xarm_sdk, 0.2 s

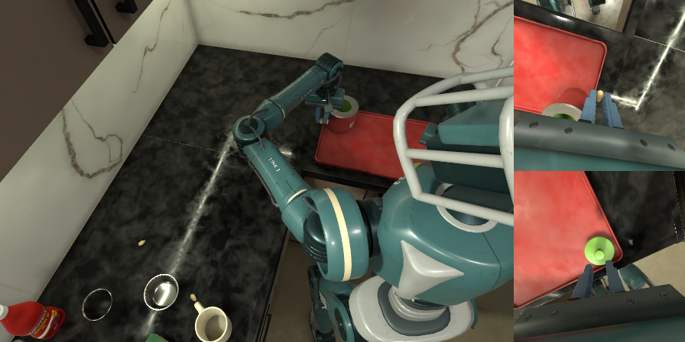R 316 -195 91, 0 0 -100, -65 -76 0, 24. L 514 99 128, -1 -1 -100, 39 92 -1, 13. Base. Camera -166 356 927, 54 -2 -84, -14 -99 -7
right.set_servo_cartesian([316.3, -194.7, 91.0, -179.9, -0.1, -40.9])
right.set_gripper_position(183)
left.set_servo_cartesian([514.1, 98.7, 127.8, -179.2, -0.5, 156.9])
left.set_gripper_position(98)
base.move(0.0, 0.0, 0.0)

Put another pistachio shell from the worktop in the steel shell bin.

right.set_servo_cartesian([316.3, -194.8, 90.9, -179.8, -0.1, -40.9])
left.set_servo_cartesian([548.8, 49.8, 129.8, -179.6, 0.6, 156.8])
left.set_gripper_position(91)
